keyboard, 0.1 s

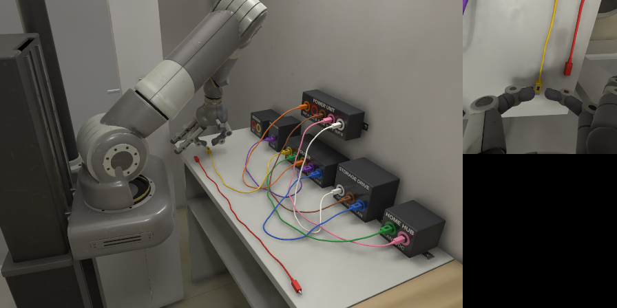R -83 607 1215, -11 98 17, -94 -4 -35, 17, tips 0 -21 158, 30 124 157, 0 19 160, -30 125 157. Camera 648, 0 47 88, 100 0 0

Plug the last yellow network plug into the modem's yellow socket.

> f10 s2 e1 x1
